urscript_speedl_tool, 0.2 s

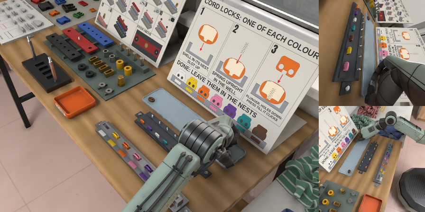R 182 701 538, 54 84 1, -2 0 100, 6, tips 22 37 129, 24 73 131, 8 52 84, -13 49 75. Base. Camera 713, -1 70 72, 100 1 0

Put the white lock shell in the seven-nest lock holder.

speedl(in_tool([0.021, 0.019, -0.085, 0.25, 0.31, 0.40]), a=5)
rq_move(248)
set_thumb([0.000, 0.000, 0.000])
set_index([0.000, 0.000, 0.000])
set_middle([0.000, 0.000, 0.000])
set_ring([0.000, 0.000, 0.000])
set_base([0.000, 0.000, 0.00])
